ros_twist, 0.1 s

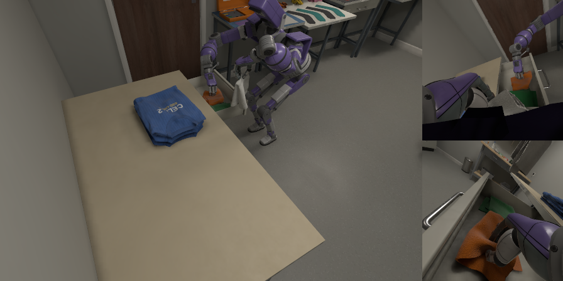R 571 -4 688, 1 4 -100, 21 98 4, 21, tips 16 32 122, 21 67 124, 4 70 124, -13 68 122. L 590 335 1013, 0 0 -100, -50 87 0, 4, tips 14 -41 123, 20 -60 125, 5 -60 125, -13 -55 122. Base. Camera 1278 1221 1697, -34 -59 -73, -88 48 2

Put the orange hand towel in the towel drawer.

right_twist: {linear: {x: -0.002, y: 0.011, z: -0.002}, angular: {x: 0.00, y: 0.00, z: 0.00}}
right_gripper: {position: 0.004}
right_thumb: {thumb_x: -0.001, thumb_y: 0.012, thumb_z: -0.006}
right_index: {index_x: 0.000, index_y: -0.015, index_z: -0.004}
right_middle: {middle_x: 0.000, middle_y: -0.010, middle_z: 0.000}
right_ring: {ring_x: 0.000, ring_y: -0.014, ring_z: 0.000}
left_twist: {linear: {x: 0.000, y: 0.000, z: 0.000}, angular: {x: 0.00, y: 0.00, z: 0.00}}
left_gripper: {position: 0.000}
left_thumb: {thumb_x: 0.000, thumb_y: 0.000, thumb_z: 0.000}
left_index: {index_x: 0.000, index_y: 0.000, index_z: 0.000}
left_middle: {middle_x: 0.000, middle_y: 0.000, middle_z: 0.000}
left_ring: {ring_x: 0.000, ring_y: 0.000, ring_z: 0.000}
cmd_vel: {linear: {x: 0.000, y: 0.000}, angular: {z: 0.00}}
